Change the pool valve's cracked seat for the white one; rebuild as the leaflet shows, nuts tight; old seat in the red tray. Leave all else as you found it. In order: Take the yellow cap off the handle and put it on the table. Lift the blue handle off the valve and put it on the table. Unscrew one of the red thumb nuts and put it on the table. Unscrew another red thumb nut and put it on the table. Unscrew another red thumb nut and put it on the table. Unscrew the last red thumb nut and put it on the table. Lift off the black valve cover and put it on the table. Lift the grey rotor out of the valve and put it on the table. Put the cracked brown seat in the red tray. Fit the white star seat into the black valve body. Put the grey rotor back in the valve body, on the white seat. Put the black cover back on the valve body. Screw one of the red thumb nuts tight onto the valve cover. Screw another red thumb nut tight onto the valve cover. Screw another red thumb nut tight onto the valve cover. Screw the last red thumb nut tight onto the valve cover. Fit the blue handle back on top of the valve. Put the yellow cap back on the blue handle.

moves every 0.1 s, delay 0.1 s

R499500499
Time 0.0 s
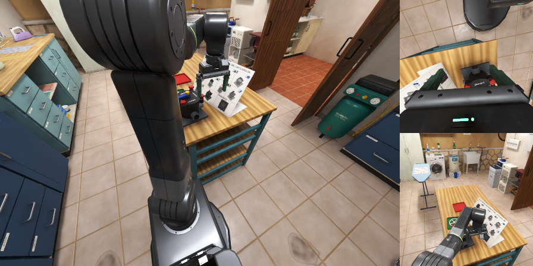C548 R514581386500600500407500464110e482507300

B501503497
B504510490
R499499500 B509520480
B513530470
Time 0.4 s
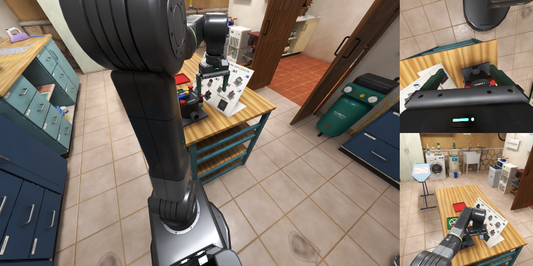C548 R514581386500600500407500464110e481507300

B517539461
B521546453
B524551447
R499500500 B526556442
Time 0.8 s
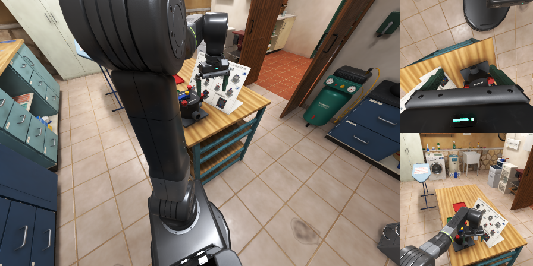C548 R514581386500600500407500464110e485507300

B527559439
B528560438
B529560438
B528558440
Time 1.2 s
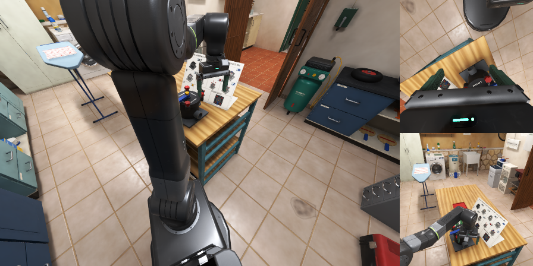C548 R514581386500600500407500464110e482507301

B525554444
B522549449
B519543456
B516535464
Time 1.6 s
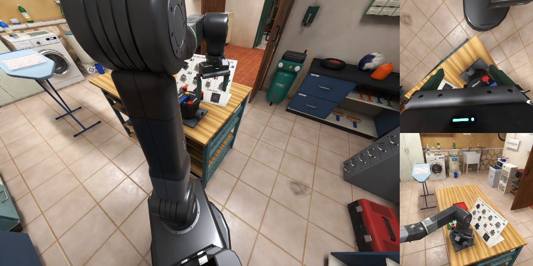C548 R514581386500600500407500464110e484507300

B512526474
B507516484
B503507493
B501504496
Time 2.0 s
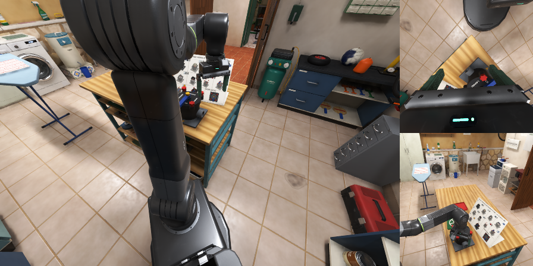C548 R514581386500600500407500464110e483507300

B503507492
B506514486
B509521480
B512527475
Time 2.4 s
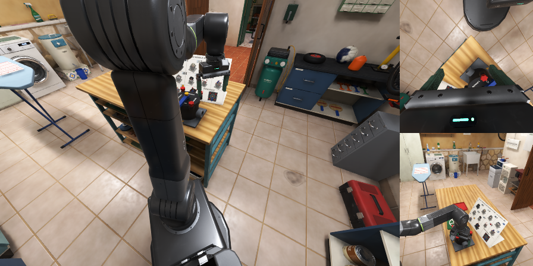C548 R514581386500600500407500464110e482507300

B515532470
B517537464
B519542459
B521547455
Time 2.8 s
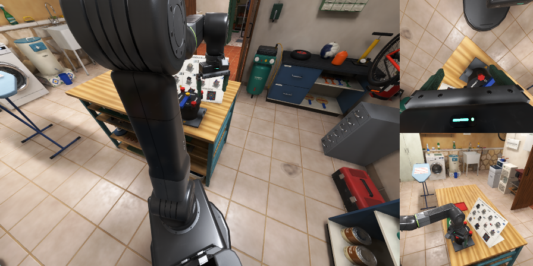C548 R514581386500600500407500464110e482507300

B524551451
B526554448
B528557445
B529560442
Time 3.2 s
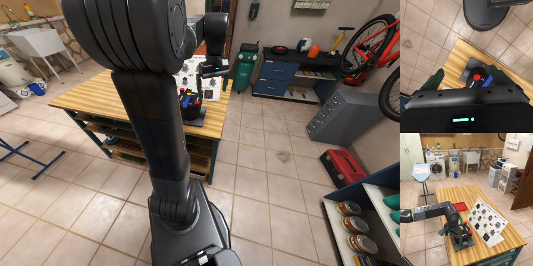C548 R514581386500600500407500464110e482507301

B530562439
B531563437
B532565437
B532566436
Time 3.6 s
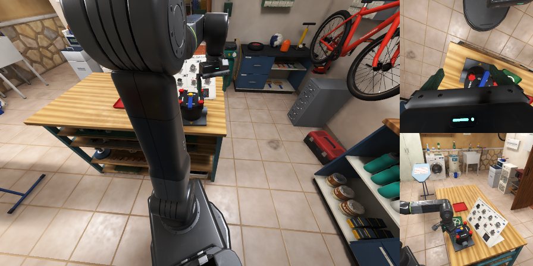C548 R514581386500600500407500464110e482507301

B532565436
B531564437
B531563438
B530562439
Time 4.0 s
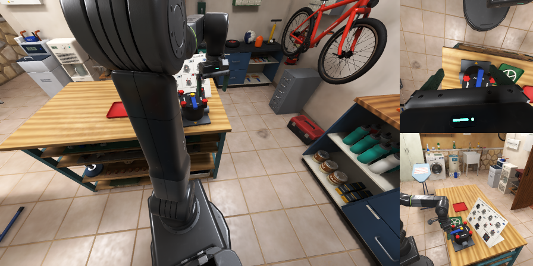C548 R514581386500600500407500464110e485507301

B529560442
B527558445
B526554448
B524550451
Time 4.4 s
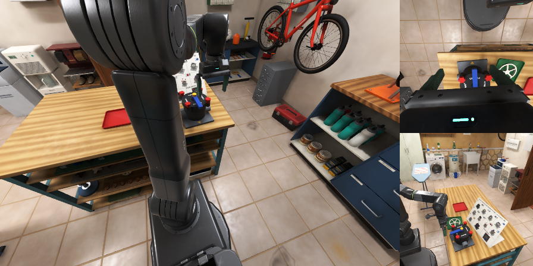C548 R514581386500600500407500464110e485507300

B522546455
B519542459
B517537464
B514532469
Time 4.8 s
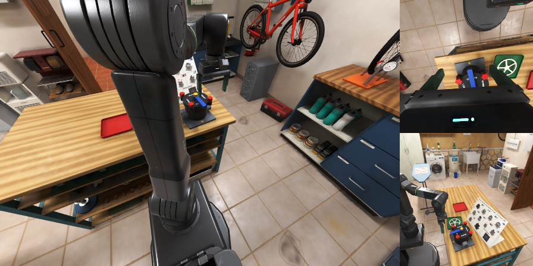C548 R514581386500600500407500464110e482507301

B512526475
B509521480
B506515486
B503509492
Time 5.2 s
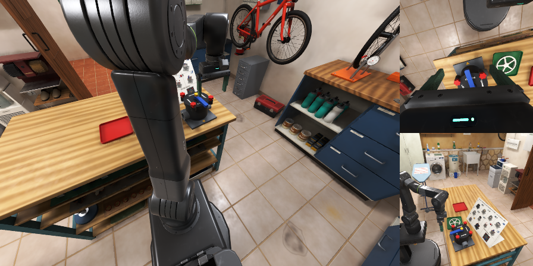C548 R514581386500600500407500464110e483507300

hold
hold
R493502514500495500460
R485504528500489500460
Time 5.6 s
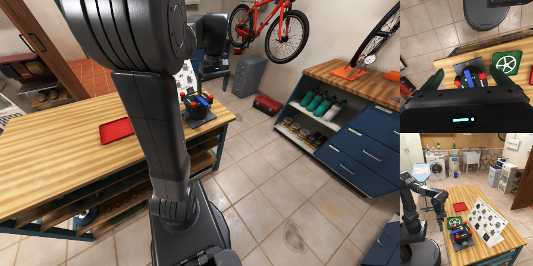C548 R513582388500600500408500462110e482508303

R480507537500485500460
R479507540500485500500
R479508541501485500500
R479509540501484500460
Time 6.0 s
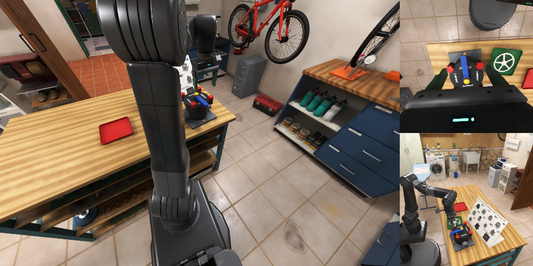C548 R503586407500600500420500440070e482511317

R479511539501484500469
R480514537501485501500
R485516528501487501500
R490516518501490500500
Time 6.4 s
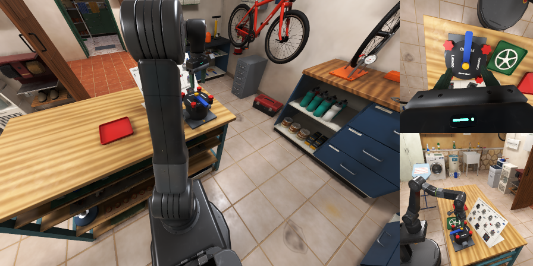C548 R497591421500600500434500425046e480517331

R495509508500495500500
R498502501500498500500
hold
hold
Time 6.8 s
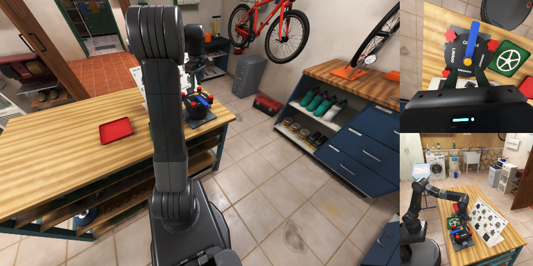C548 R495594423500600500438500422040e479518334

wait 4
R500498497
hold
hold
hold
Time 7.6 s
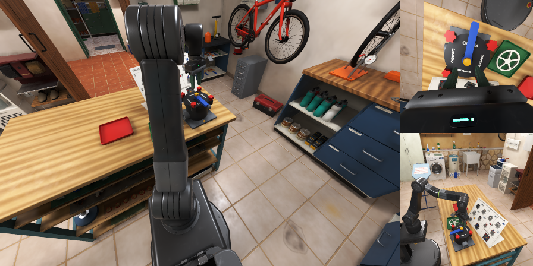C548 R495593423500600500438500422040e479518333

R500510497500501500500
R501521495500502500500
R501524495500503500500
R500520497
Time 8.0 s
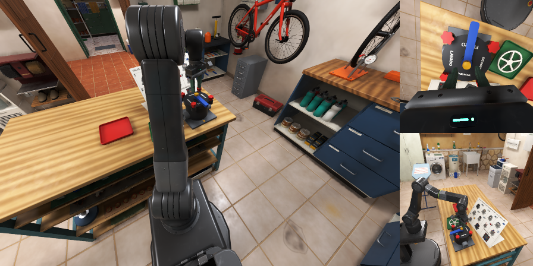C548 R496601422500600500435500424040e479518334

R500515498
R500511498
R500506498
hold
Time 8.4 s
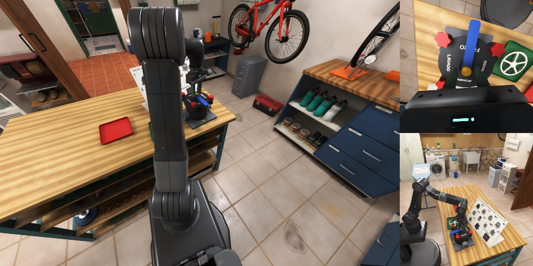C548 R496606421500600500435500424040e479519335

hold
R500498499501500500460
hold
hold
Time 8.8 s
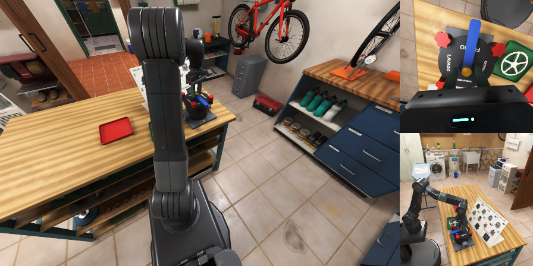C548 R496606422500600500435500424034e479518335

hold
hold
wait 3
R499494499
R498488498
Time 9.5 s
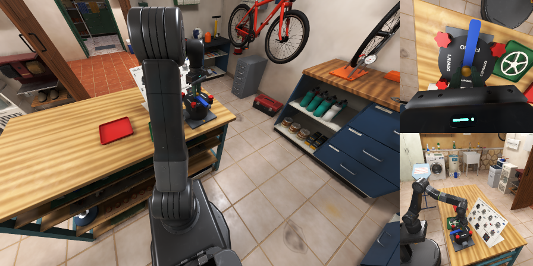C548 R496606422500600500435500424023e479518335

R495483494
R489485488
R477495477
R466504468
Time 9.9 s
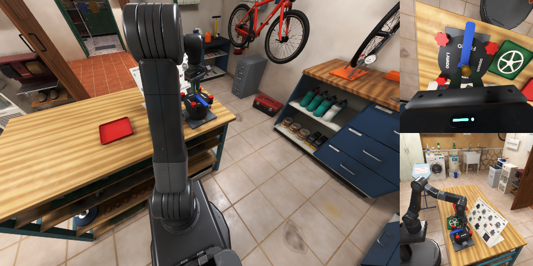C548 R492601418500600501435500424023e477515328

R462511464
R462515464
R463517464
R464517465
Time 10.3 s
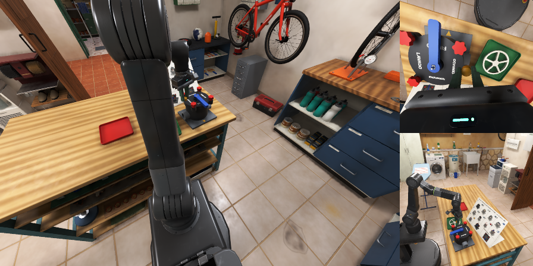C548 R476606403500600501435501424023e473511316

R464518465
R464520465
R464521466
R465521466
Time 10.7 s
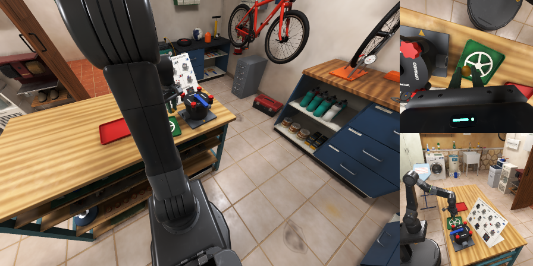C548 R458616387500600501435501424023e470509308

R465521467
R465521467
R465523467
R466524467
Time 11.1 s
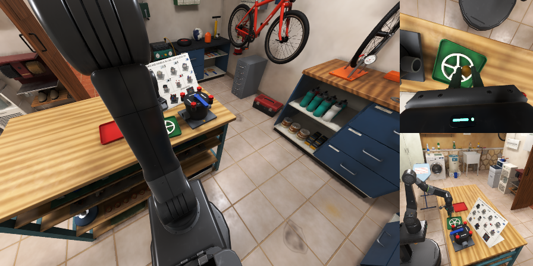C548 R445624374500600501435501424023e467509305

R466525468
R467525469
R469527471
R473528474
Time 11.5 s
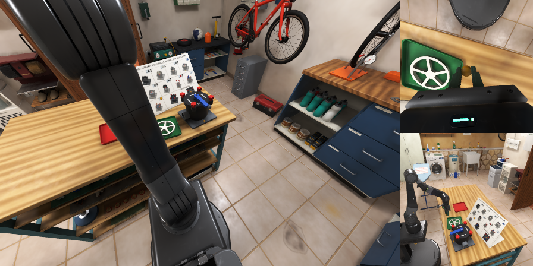C548 R430635361500600501435501424023e459510305

R483524484
R494518494
R499510500
hold
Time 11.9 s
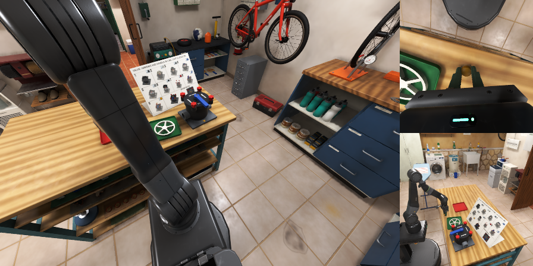C548 R424645355500600500435500424023e453512308

hold
R501500500
hold
R501500500500500500518
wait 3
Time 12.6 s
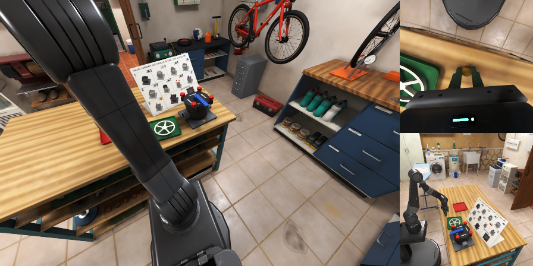C548 R424645355500600500435500424031e453512308

hold
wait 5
R501500501
hold
hold
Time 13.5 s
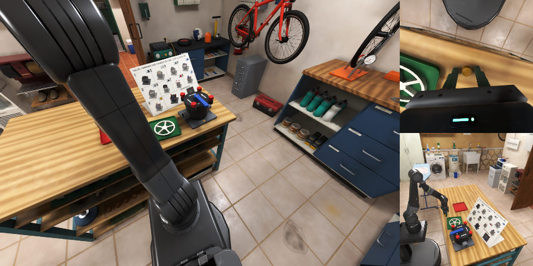C548 R424646355500600500435500424041e453512308

R500500500
hold
R501498500
R502488501
R506477504500501500500
R516471512500502500500
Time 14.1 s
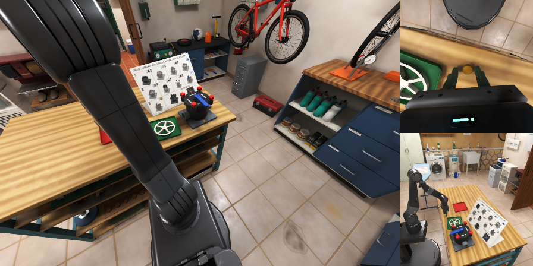C548 R426639357500600500434500425041e457511306

R527469521500503500500
R533470526500504500500
R535471527500504500500
R536472528500503500500
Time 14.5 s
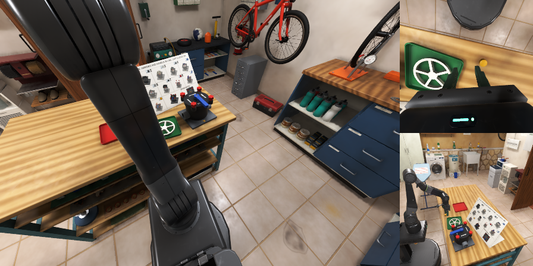C548 R438627367499600500431500428041e466508302

R537473529500503499500
R537474529500504499500
R536475529500504499500
R537476530500504499500
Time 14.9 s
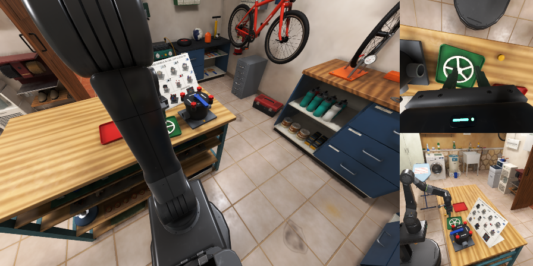C548 R454616379499600500427499432041e471508303

R537477530500503499500
R538478530501503499500
R538478530501504500500
R538479530500504500500
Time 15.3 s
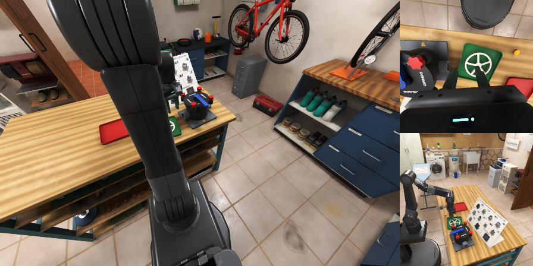C548 R470606392499600500423499436041e474509308

R538480530500503499500
R538482531500503499500
R539484531500504499500
R540489531501504500500
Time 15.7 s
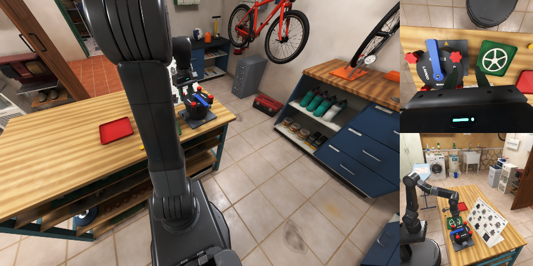C548 R489598408500600500420500440041e477511318

R538494529501504500500
R528504522
R516511513500502499500
R506508504
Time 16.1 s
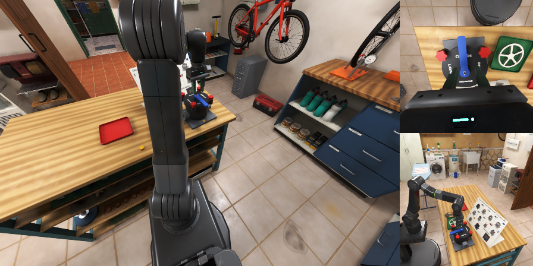C548 R499599416499600500418499443041e481515328

R501502500
hold
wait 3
R499499498
R499499497
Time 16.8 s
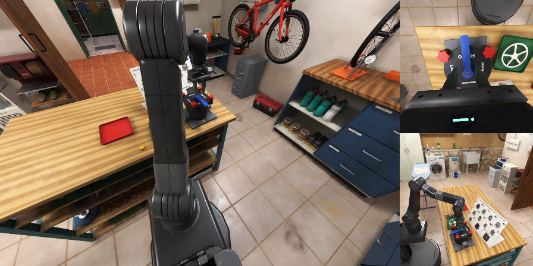C548 R500600416500600500417500444041e481516329

hold
hold
hold
R499512499
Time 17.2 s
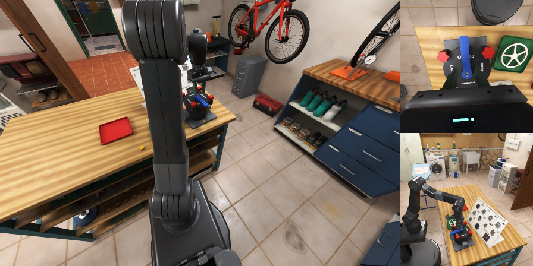C548 R500600416500600500417500444041e481515329

R499525500
R499525500500499500500
R500517499
R500508498
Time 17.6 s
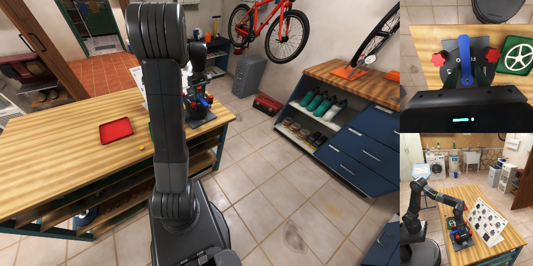C548 R500610416500600500418500443041e481517332

hold
hold
R499499498500500500460
hold
R500499499
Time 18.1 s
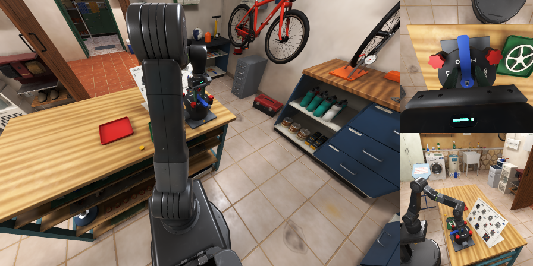C548 R499610416500600500418500443041e481517332

hold
hold
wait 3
R500490499
R499480498
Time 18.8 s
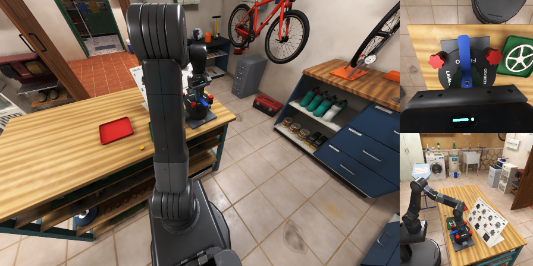C548 R500608416500600500418500443021e481517331

R496474497
R491475494
R475482486
R459490478
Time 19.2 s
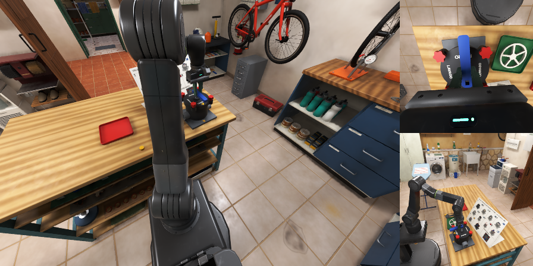C548 R494599413500600500418500443021e479514325

R451498473499500499500
R450504473
R451508474
R452509474
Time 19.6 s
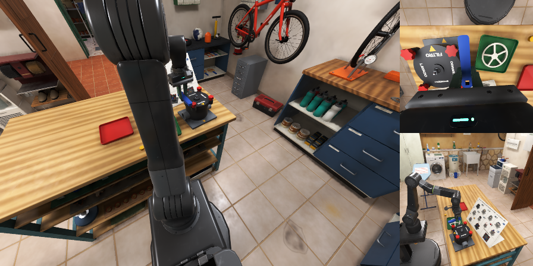C548 R470601401501600499418501443021e473511315

R452511474499500500500
R452512474
R452513474
R452513474499500501500
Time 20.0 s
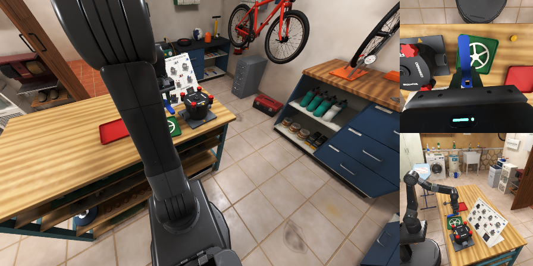C548 R449607390502600498418501443021e469510310

R452514474
R453515475499500500500
R453515475
R453515475499500500500
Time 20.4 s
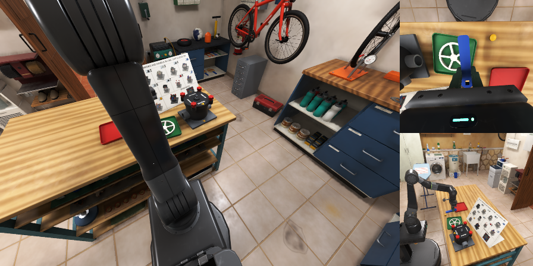C548 R429613379503600497418501443021e463510308

R453515475
R453517475
R453517475499500501500
R453517476
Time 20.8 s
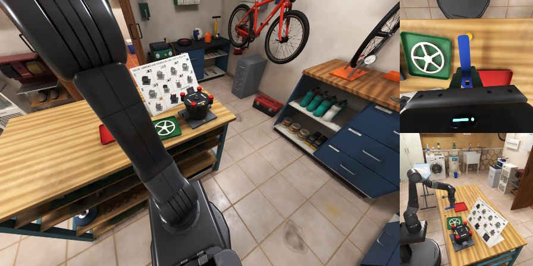C548 R411620370503600497418500443021e455512308

R453518476499500500500
R453518476499500500500
R454518476
R455519476
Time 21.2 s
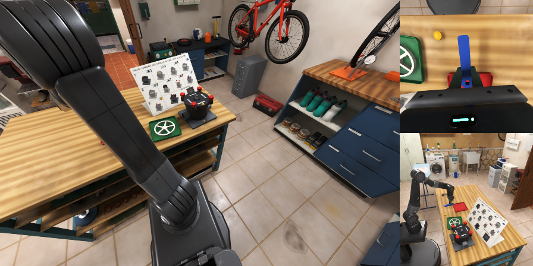C548 R390628359503600496418501443021e442516309

R454520476499500500500
R455521477
R457523478
R462523480499500501500
